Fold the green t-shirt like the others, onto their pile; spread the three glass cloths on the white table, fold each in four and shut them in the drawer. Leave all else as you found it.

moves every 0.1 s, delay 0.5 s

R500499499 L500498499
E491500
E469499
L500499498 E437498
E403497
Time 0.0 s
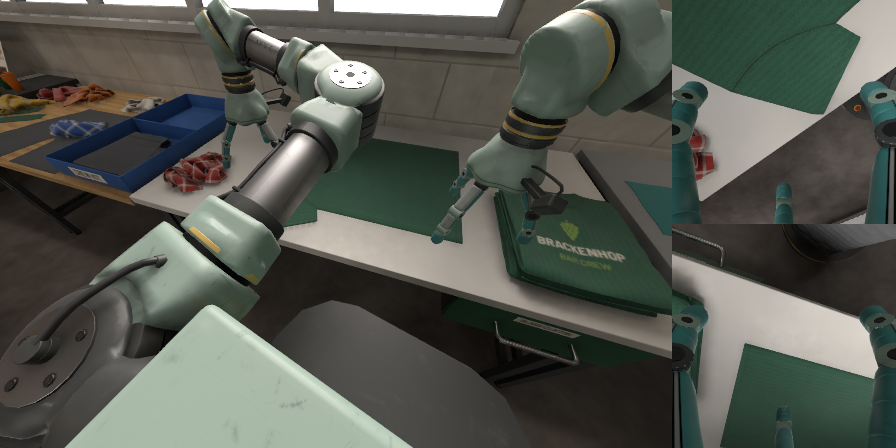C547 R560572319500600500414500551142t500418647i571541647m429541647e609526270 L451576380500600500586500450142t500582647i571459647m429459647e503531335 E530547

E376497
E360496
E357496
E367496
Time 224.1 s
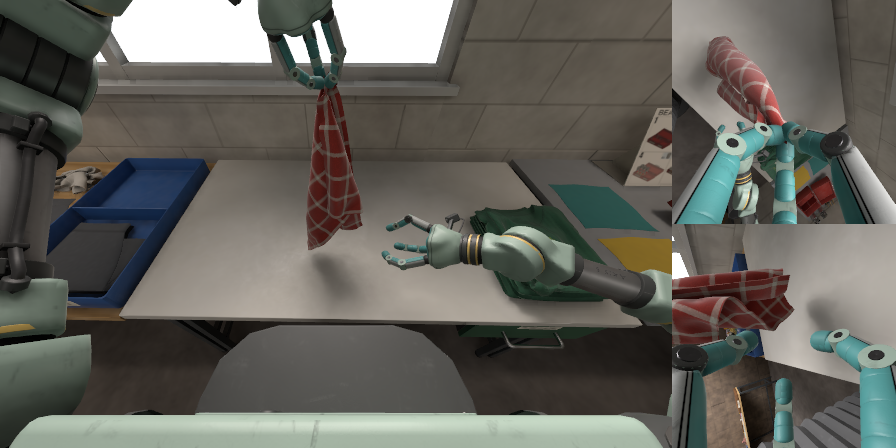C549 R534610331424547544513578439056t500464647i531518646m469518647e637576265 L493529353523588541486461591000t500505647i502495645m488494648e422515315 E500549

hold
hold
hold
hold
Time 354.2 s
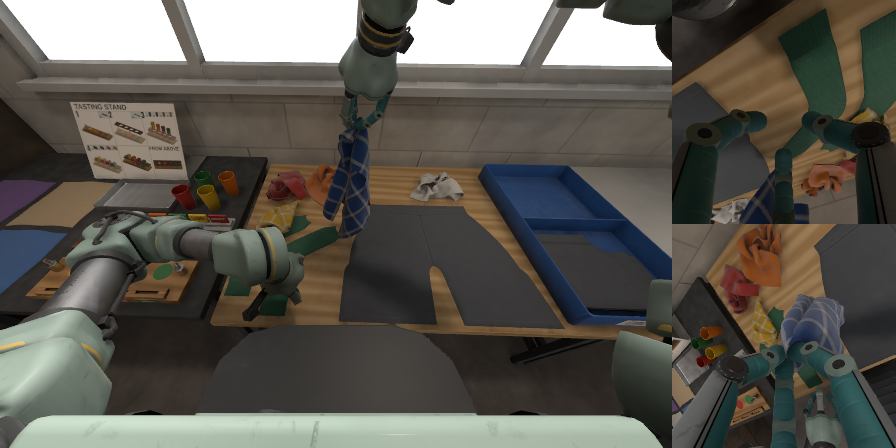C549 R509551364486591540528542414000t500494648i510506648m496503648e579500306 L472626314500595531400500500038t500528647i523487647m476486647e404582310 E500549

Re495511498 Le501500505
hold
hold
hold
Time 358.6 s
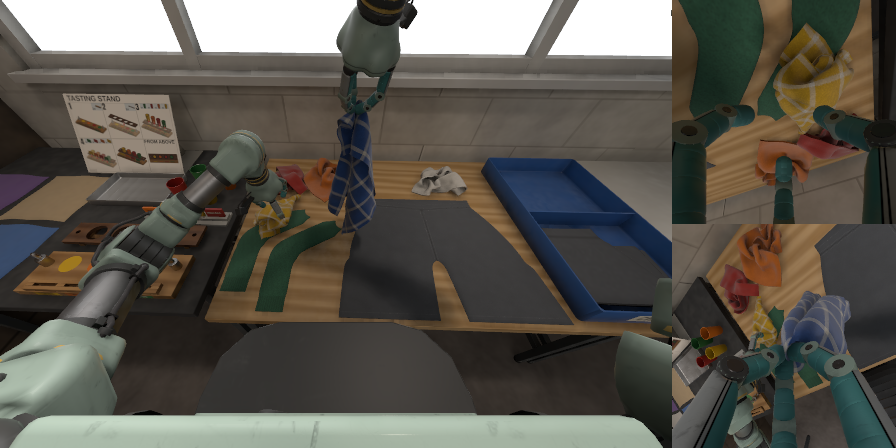C549 R508543364486591540528542414000t500494648i510506648m496503648e577497304 L452621377504594533400504501062t500539647i534481647m466480647e407590308 E500549

hold
L501499499
hold
hold
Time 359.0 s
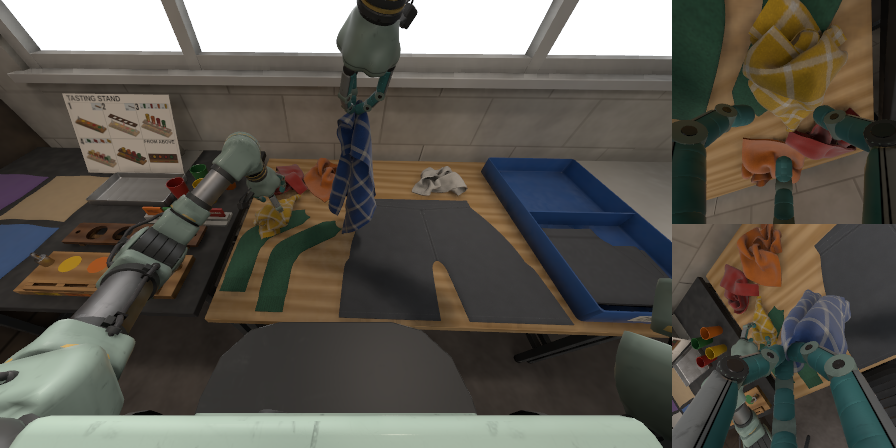C549 R508543364486591540528542414000t500494648i510506648m496503648e577497304 L449626388506593536400506502062t500539647i534481647m466480647e411592309 E500549

L499499498497500501500t500505500i504498500m496498500
L497501498494500501500
L495503497490500502500i503498500
L493506497487500502500t500501500
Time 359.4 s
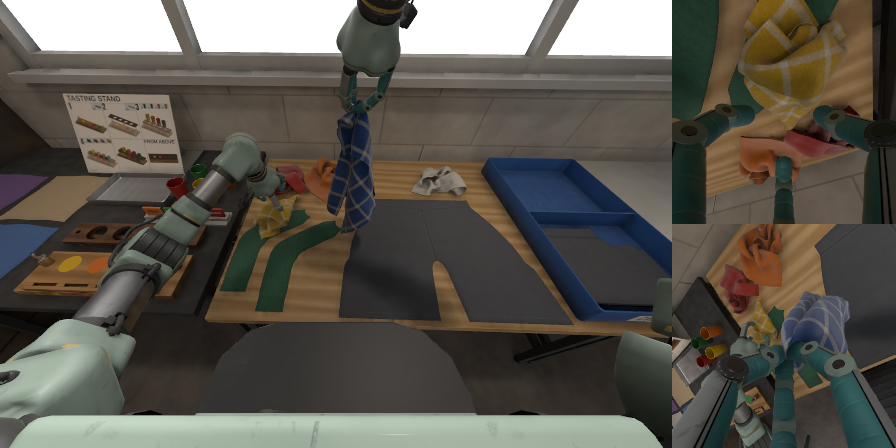C549 R508543364486591540528542414000t500494648i510506648m496503648e577497304 L449627389507593537400507501062t500539647i534481647m466480647e411592309 E500549

L492508497484500503500
L492511497483500503500
L494512498483500503500
L495513498484500503500
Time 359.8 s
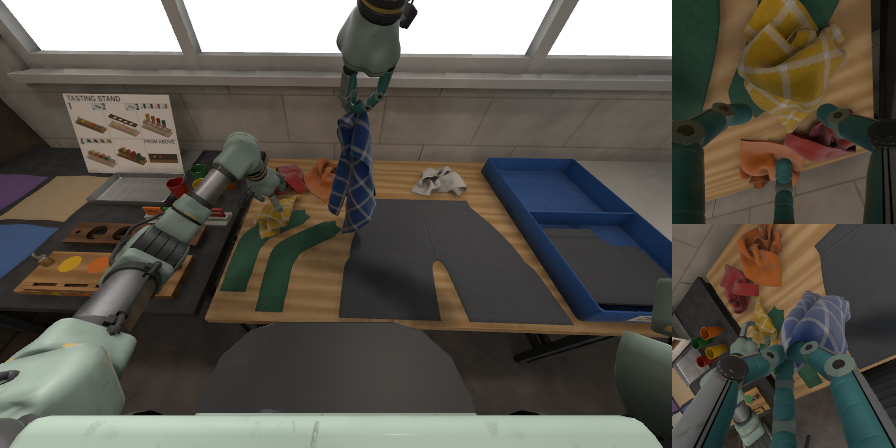C549 R508543364486591540528542414000t500494648i510506648m496503648e577497304 L448627389506594533400506501069t500543647i537479647m464479647e412591309 E500549

L496515497486500503500
L497518497490500503500
L498522497494500502500
L498526498
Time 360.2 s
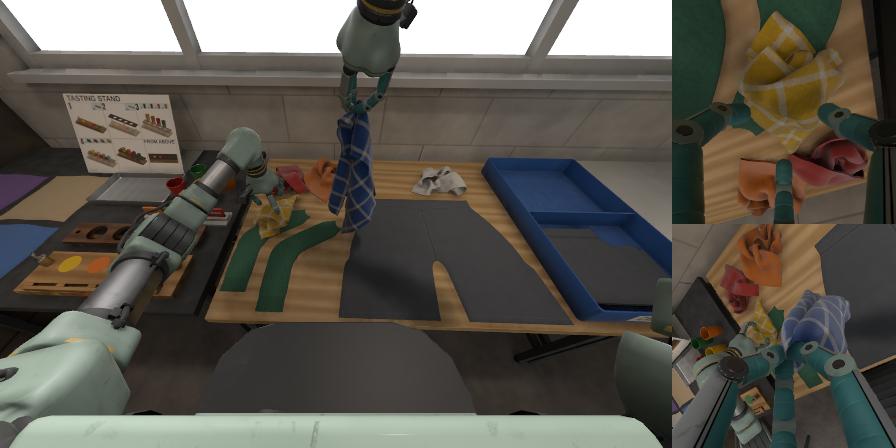C549 R508543364486591540528542414000t500494648i510506648m496503648e577497304 L445631388503599514400503500070t500544647i537479647m463479647e419585315 E500549

L498528498
L499528498
L500523497
L500518497
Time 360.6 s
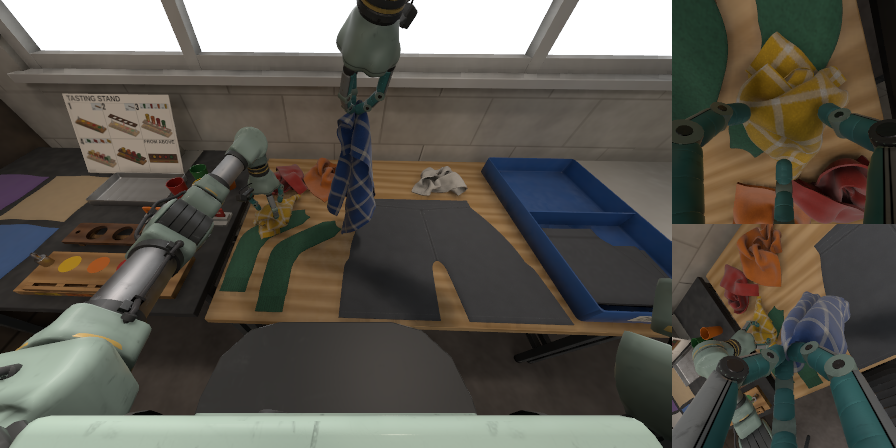C549 R508543363486591540528542414000t500494648i510506648m496503648e577497303 L444637388500600501400500500070t500544647i537479647m463479647e425582318 E500549

L500510497
hold
hold
hold
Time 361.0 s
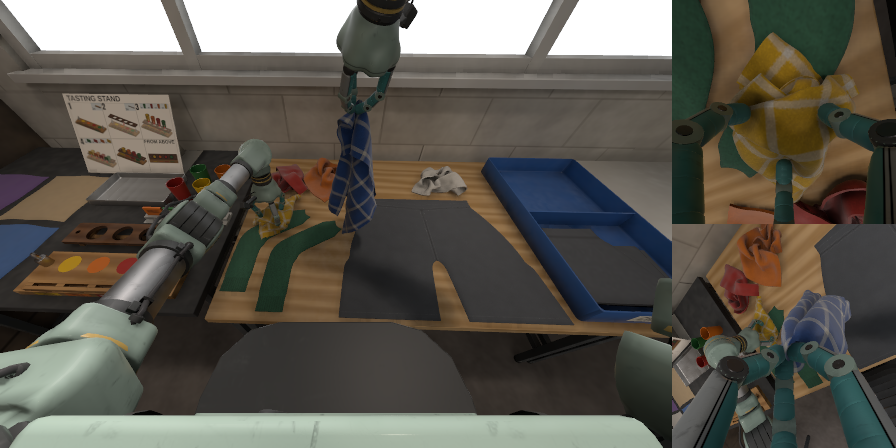C549 R508543363486591540528542414000t500494648i510506648m496503648e577497303 L443646388500600500400500500070t500544647i537479647m463479647e429583318 E500549

L500499497
hold
Lt500495500i495502500m504502500
hold
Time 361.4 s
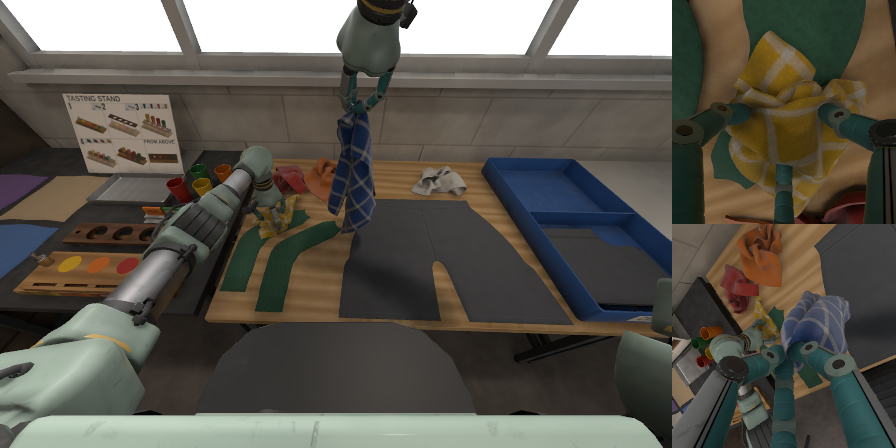C549 R508543363486591540528542414000t500494648i510506648m496503648e577497304 L443650388500600500400500500070t500544647i537479647m463479647e431585318 E500549

Lt500495500i495503500m505503500
Lt500495500i495503500m505503500
Lt500495500i495503500m505503500
Lt500495500i495503500m505503500
Lt500495500i495503500m505503500
Lt500495500i495503500m505503500
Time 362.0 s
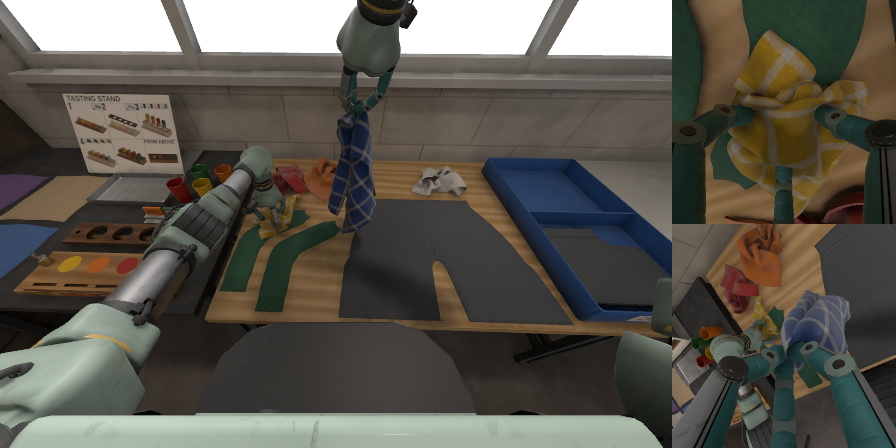C549 R508543364486591540528542414000t500494648i510506648m496503648e577497304 L443650388500600500400500500063t500540647i534480647m465480647e431585318 E500549

Lt500495500i495503500m505503500
Lt500494500i495503500m505503500
Lt500494500i494503500m505503500
Lt500494499i494504499m506503499
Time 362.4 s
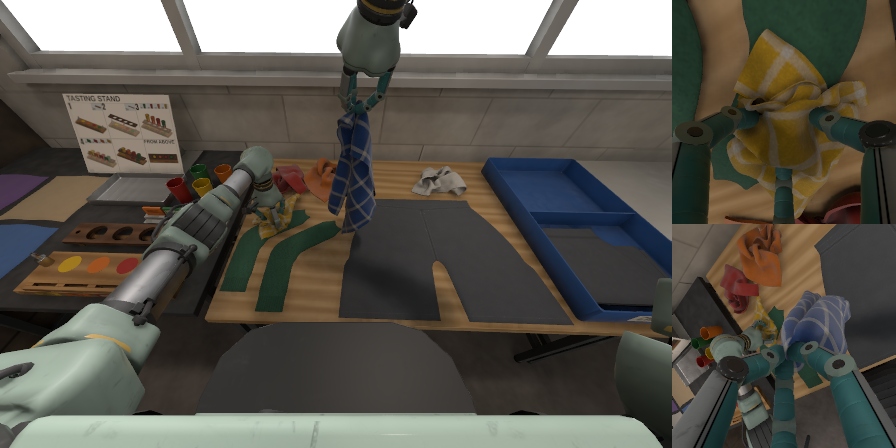C549 R508543363486591540528542414000t500494648i510506648m496503648e577497304 L443650388500600500400500500053t500534647i529483647m470482647e431585318 E500549

Lt500494499i494504499m506504499
Lt500494500i494504499m506504499
Li494503499
Lt500495500i494503499m505503500
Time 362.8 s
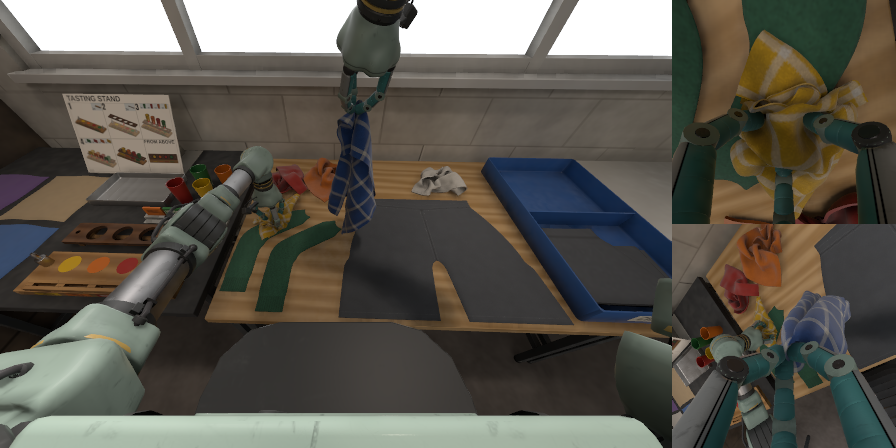C549 R508543363486591540528542414000t500494648i510506648m496503648e577497304 L443650388500600500400500500042t500528647i525485647m474485647e431585318 E500549

Lt500494499i494503499m505503499
Lt500493499i494504499m506503499
Lt500493499i494504499m507504499
Lt500496499i497502499
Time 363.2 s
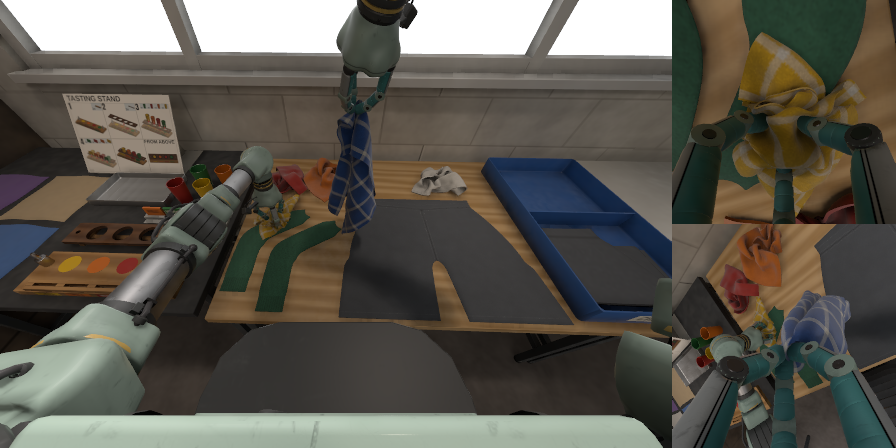C549 R508543363486591540528542414000t500494648i510506648m496503648e577497304 L443650388500600500400500500031t500522647i521488647m478488647e431585318 E500549

Lt500499499m504502499
Lt500490495i486508493m512507493
Lt500482491i476514486m522513487
Lt500476487i470517480m528516481
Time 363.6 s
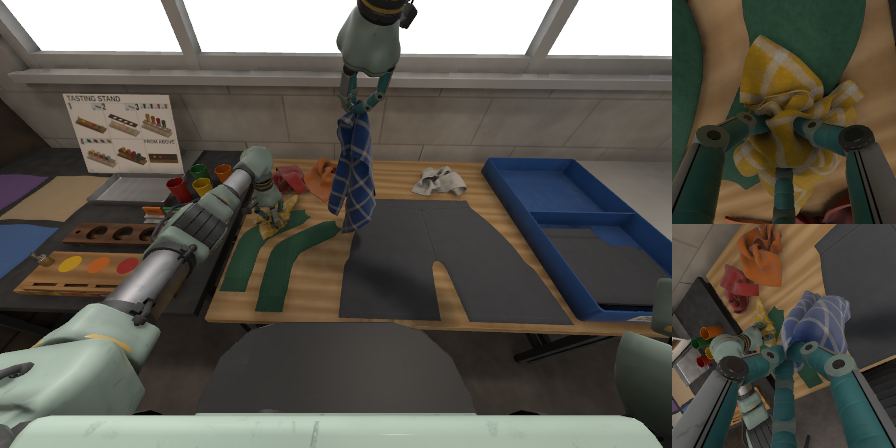C549 R508543364486591540528542414000t500494648i510506648m496503648e577497304 L443650388500600500400500500026t500518647i519489648m480489647e431585318 E500549

Lt500480489
Lm524514484
hold
hold
hold
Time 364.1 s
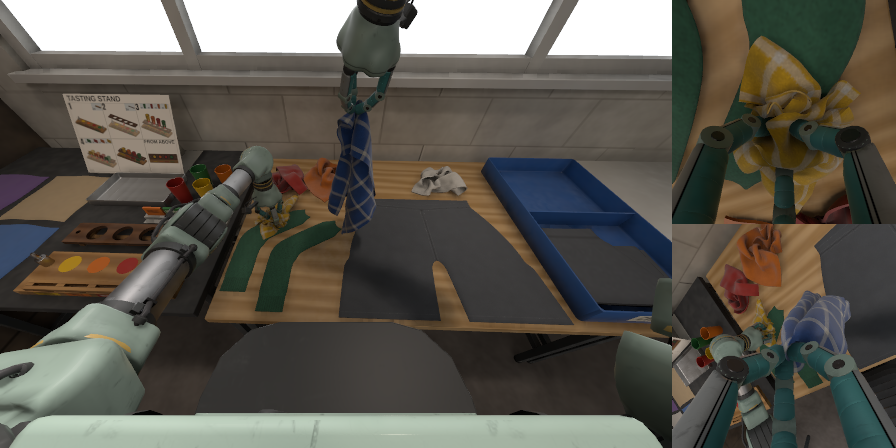C549 R508543364486591540528542414000t500494648i510506648m496503648e577497304 L443650388500600500400500500014t500513645i514492646m486492645e431585318 E500549

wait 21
L500496497
L500492497
L500486497
L500481497
L500478498i476514483
L500476497
L501476497
L501476497
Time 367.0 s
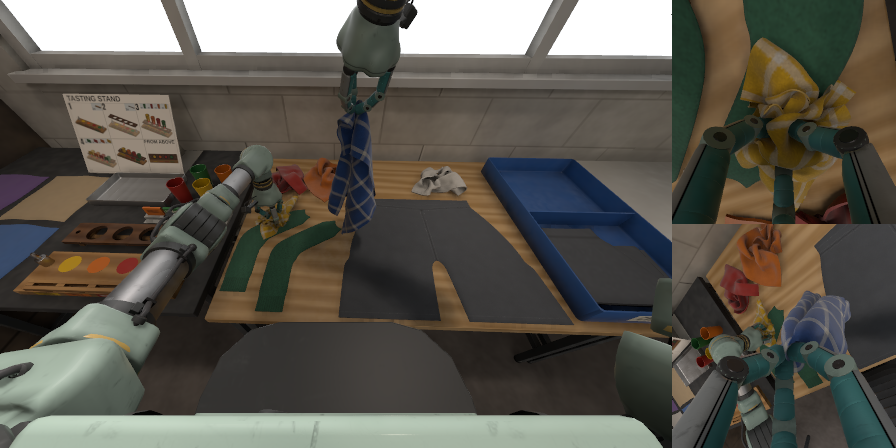C549 R508543364486591540528542414000t500494648i510506648m496503648e577497304 L443649388500600500400500500012t500512645i512493646m487492645e431585318 E500549

L501476498
L500477498
L500480497
L500483497
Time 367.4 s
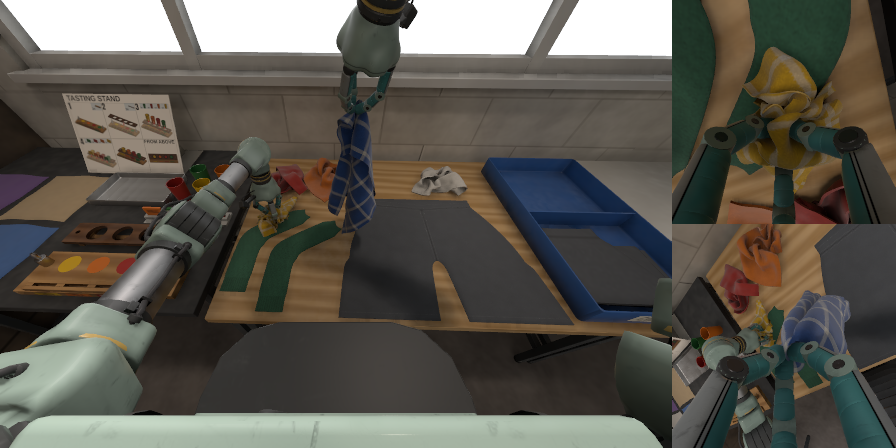C549 R508543363486591540528542414000t500494648i510506648m496503648e577497303 L443643388500600500400500500011t500512645i512494646m487492645e429584318 E500549

hold
L500493498
hold
hold
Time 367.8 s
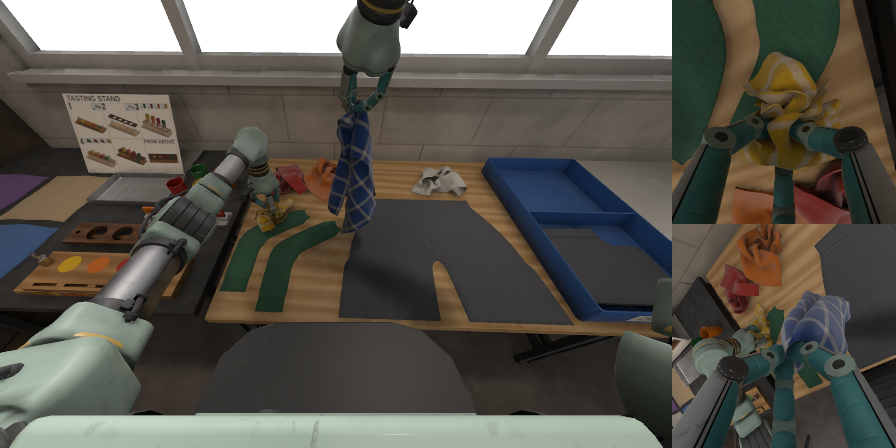C549 R508543363486591540528542414000t500494648i510506648m496503648e577497303 L443635388500600500400500500011t500512645i512494645m487492645e427581319 E500549

hold
hold
hold
L500498496
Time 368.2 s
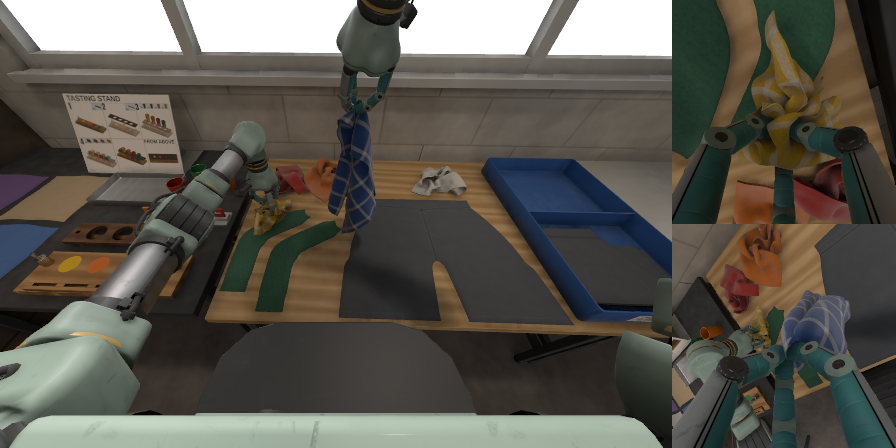C549 R508543363486591540528542414000t500494648i510506648m496503648e577497304 L443633388500600500400500500011t500512645i512494645m487492645e426580319 E500549

hold
L500498496
hold
hold
hold
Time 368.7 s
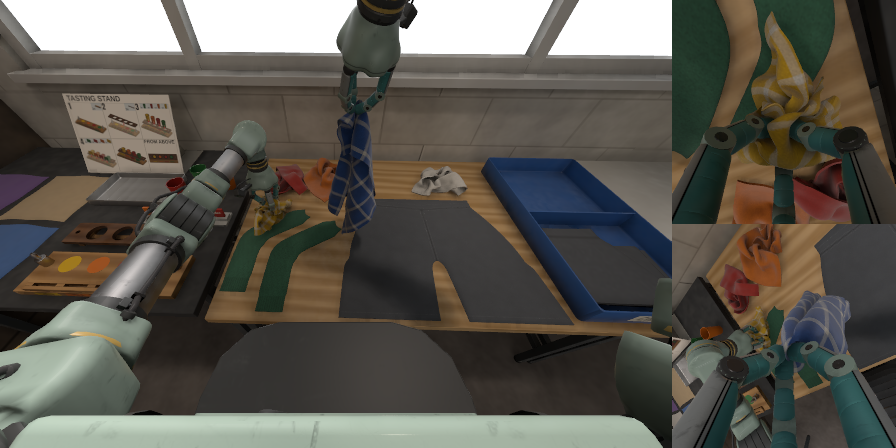C549 R508543363486591540528542414000t500494648i510506648m496503648e577497303 L443633388500600500400500500011t500512645i512494645m487492645e427580319 E500549

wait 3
R503496497 L501491497502500500500
R506494496501500499500 L501484496503500500500
R510491494502500499500 L500474495506500500500
R512489493502501499500 L500467495507500500500
R514487493502501499500 L500462494508500500500
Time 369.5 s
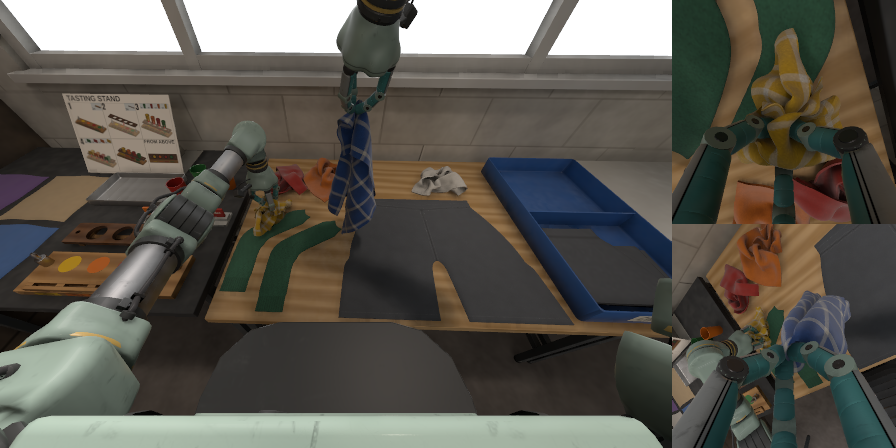C549 R508543363486591540528542414000t500494648i510506648m496503648e577497303 L443633387500600500400500500011t500512645i512494645m487492645e426580319 E500549

R514487493502501499500 L501461493508500500500
R515489494503500499500 L500460493508500500500
R514490494 L500460493508500500500
R514490494502500498500 L500460492507500500500
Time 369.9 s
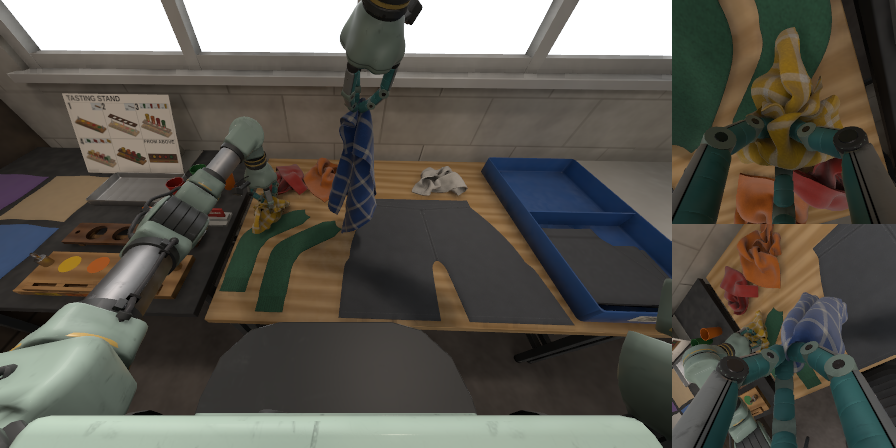C549 R510541363486590540528543414000t500494648i510506648m496503648e578496302 L443628387500600504400500500011t500512645i512494645m487492645e424580318 E500549

R514490494502501498500 L501461491506500500500
R513491495 L502461489506500500500
R513492495502501499500 L502461488505500499500
R512493495 L502461487505500499500
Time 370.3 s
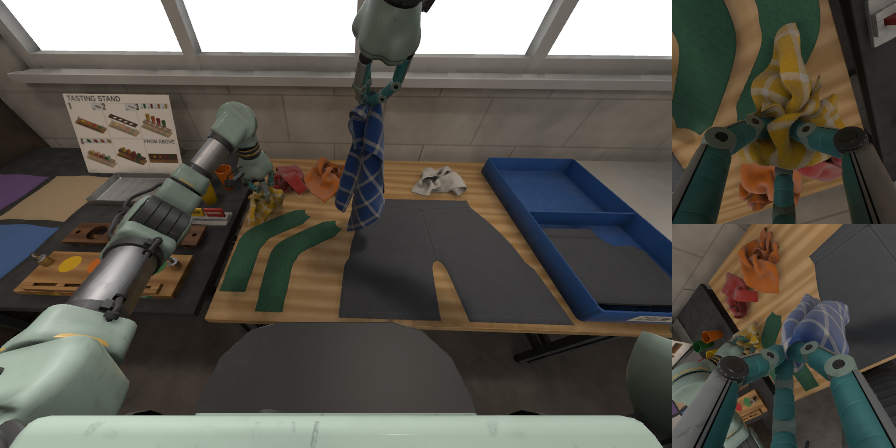C549 R514538361488589543528545415000t500494648i510506648m496503648e581494300 L443616386500599513400500500011t500512645i512494645m487492645e417579317 E500549

R512493495501500499500 L502462486504500500500
R512493496501500499500 L503462485504500500500
R512493496502500499500 L503462485504500500500
R513493496502501499500 L503462484505500500500e492481499
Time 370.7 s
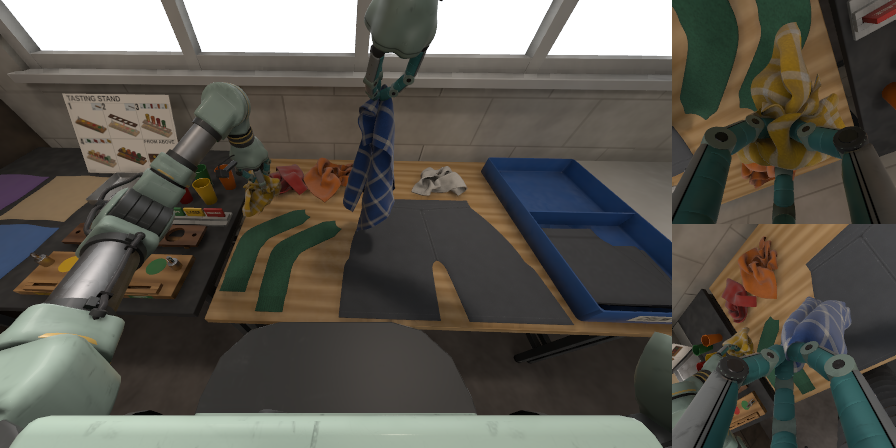C549 R519535360489589545528546416000t500494648i510506648m496503648e584492297 L444603384499598521400499500011t500512645i512494645m487492645e411574316 E500549

R513493495 L503463483505500500500e491479498
R513493495501500498500 L504463482504500500500e491478497
R513493495501500498500 L504464482503500500500
R512493495501500498500 L504464481503500500500
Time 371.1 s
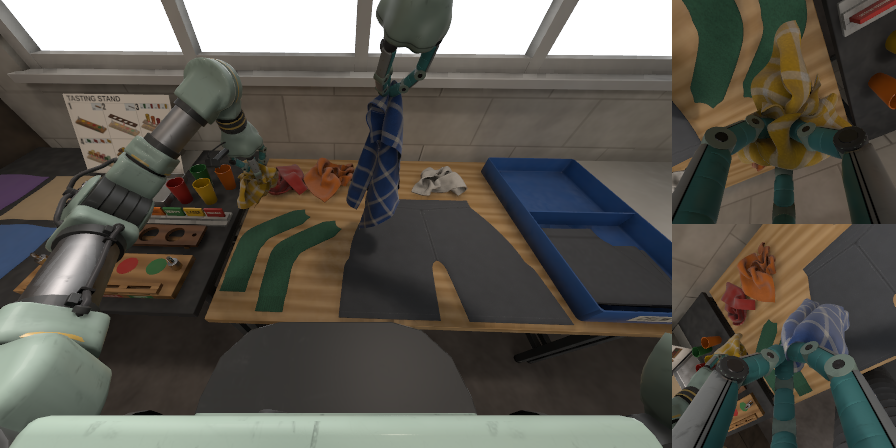C549 R522533359490588546528547416000t500494648i510506648m496503648e587492295 L444592380500597526400500500011t500512645i512494645m487493645e406566315 E500549

R513493495501501498500 L504465480503500500500
R513494495 L505466478503500500500
R513494495501501498500 L506467477503500500500e490468492
R512494495 L506467476
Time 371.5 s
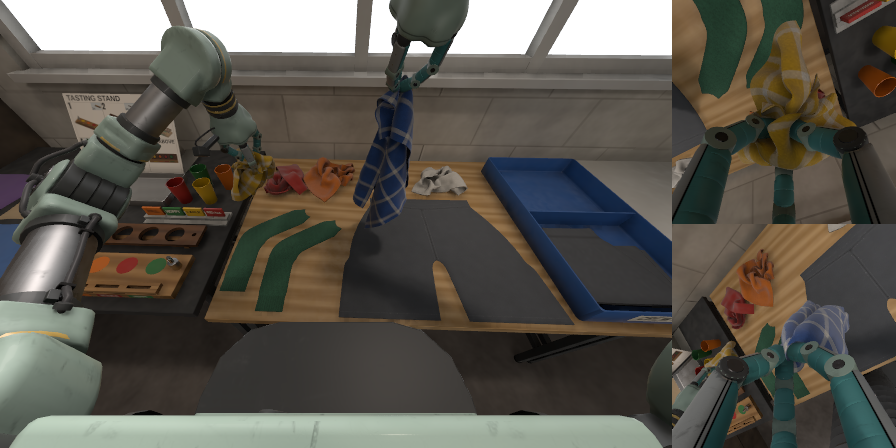C549 R526531358492588547529548417000t500494648i510506648m496503648e590491293 L445580375500595531400500500010t500512645i512494645m487493645e402559314 E500549

R512493495502500498500 L506469476502500499500
R510494495 L506473478502500500500
R508496496501500499500 L504479482502500500500
R505497497 L503487488
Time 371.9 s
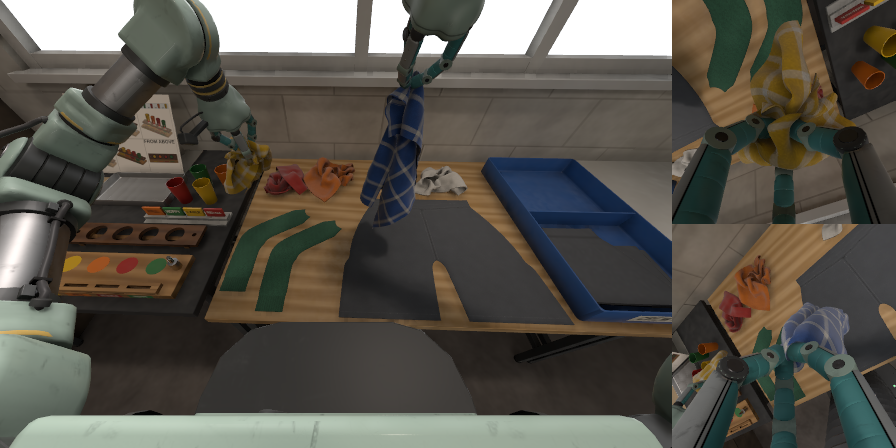C549 R531529357494587548529548417000t500494648i510506648m496503648e592490290 L446569369500594534400500500010t500512645i512494645m487493645e398549312 E500549

hold
L501497497
hold
hold
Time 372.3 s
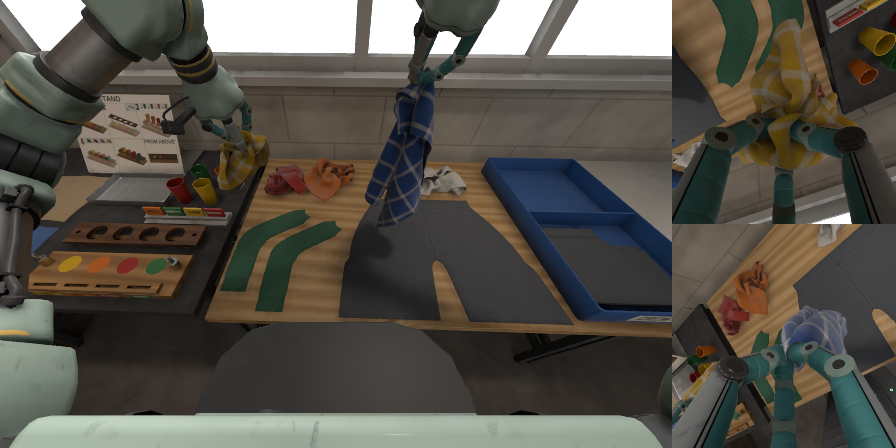C549 R534528356495587550530549418000t500494648i510506648m496503648e594490288 L448560362500593537400500500010t500512645i512494645m487493645e395539310 E500549

hold
hold
hold
L500498500
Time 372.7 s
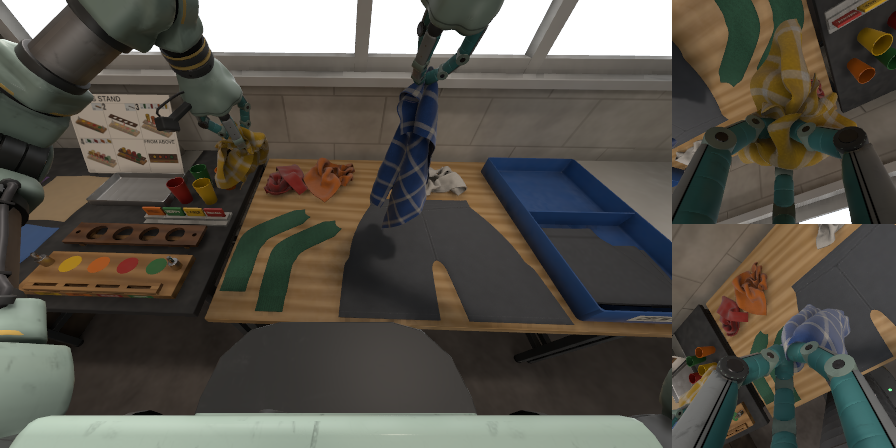C549 R535528356496587550530548418000t500494648i510506648m496503648e595490287 L449558360500593537400500500010t500512645i512494645m487493645e395536308 E500549

R500499498
hold
hold
hold
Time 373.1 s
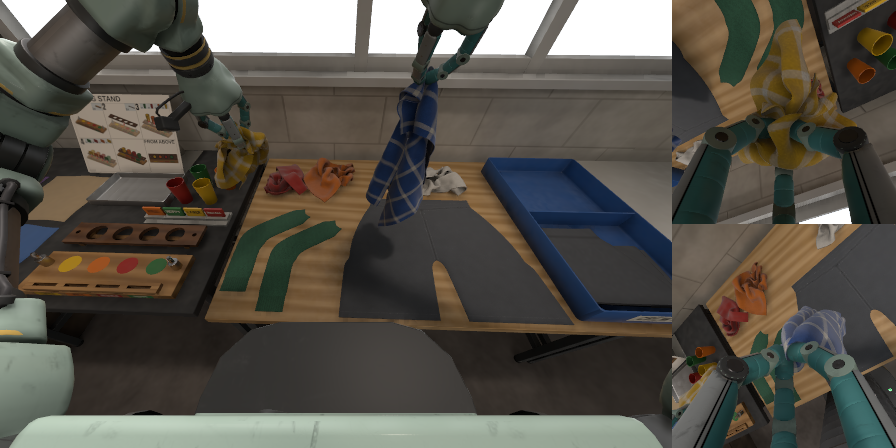C549 R535528356496587550530548418000t500494648i510506648m496503648e595490287 L449558360500593537400500500010t500512645i512494645m487493645e395535308 E500549

hold
hold
hold
hold
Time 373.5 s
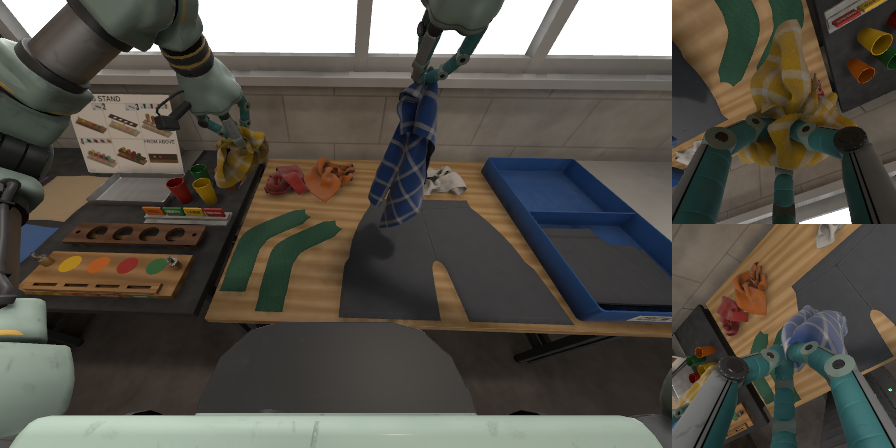C549 R535528356496587550530548418000t500494648i510506648m496503648e595490287 L449558361500593537400500500010t500512645i512494645m487493645e395535308 E500549

hold
hold
hold
hold
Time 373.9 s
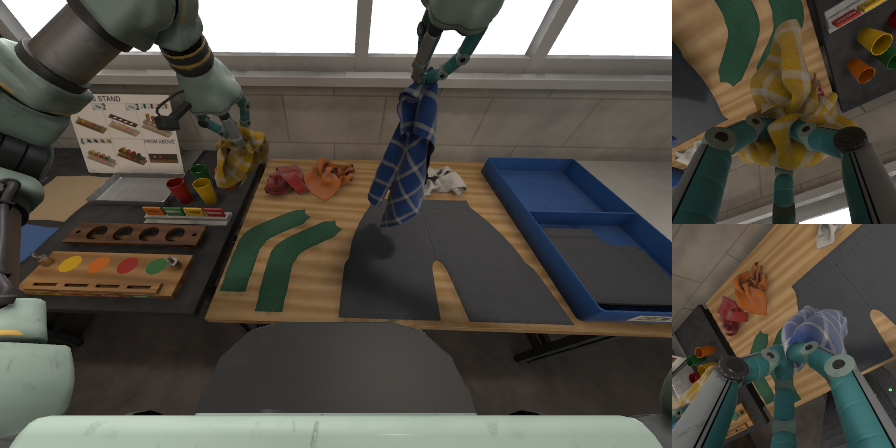C549 R535528356496587550530549418000t500494648i510506648m496503648e595490287 L449557361500593537400500500010t500512645i512494645m487493645e395535309 E500549

hold
B500499500
B499494500
B499487500
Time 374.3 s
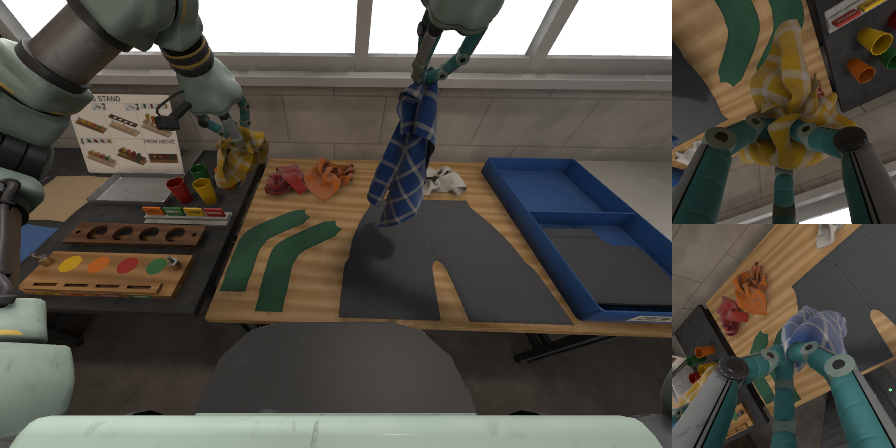C549 R535528356496587550530548418000t500494648i510506648m496503648e595490287 L449558361500593537400500500010t500512645i512494645m487493645e395535309 E500549

B498480500
B498473500
B497467500
B496461500
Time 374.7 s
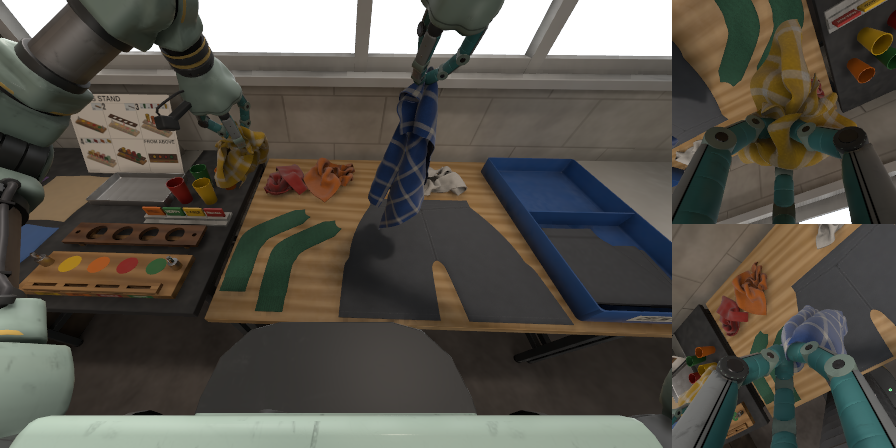C549 R535528356496587550530548418000t500494648i510506648m496503648e595490287 L449558361500593537400500500010t500512645i512494645m487493645e395535308 E500549

B495455500
R500498498 B495450500
B495445500
B495441500
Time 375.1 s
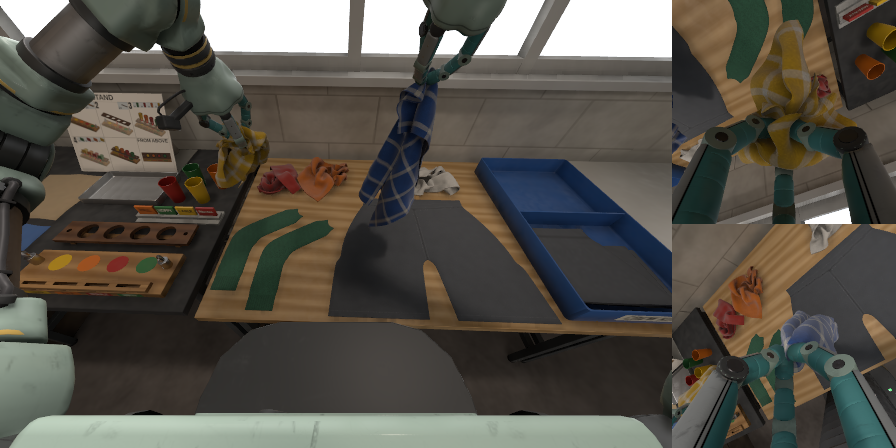C549 R536528355496587550530548418000t500494648i510506648m496503648e597490287 L449557361500593537400500500010t500512645i512494645m487493645e396535309 E500549

B494437500
B494434500
B494432500
B494431500
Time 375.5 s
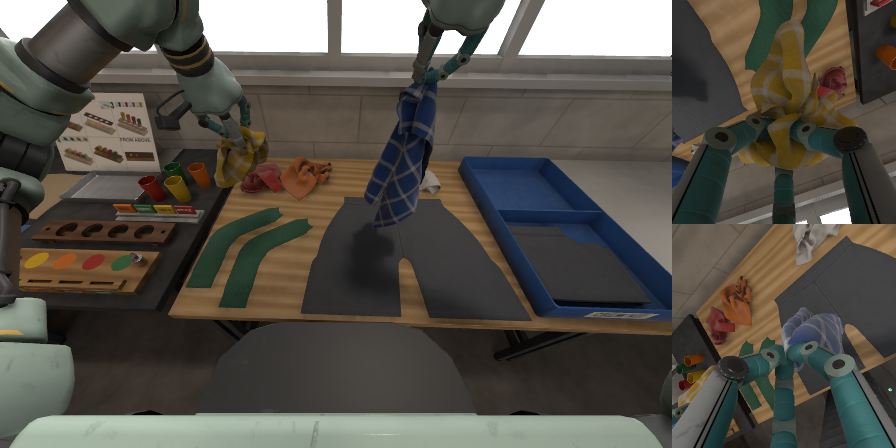C549 R535528355496587550530548418000t500494648i510506648m496503648e593490288 L449558361500593537400500500010t500512645i512494645m487493645e393535309 E500549

B493430500
B493430500
B493430500
B494431500
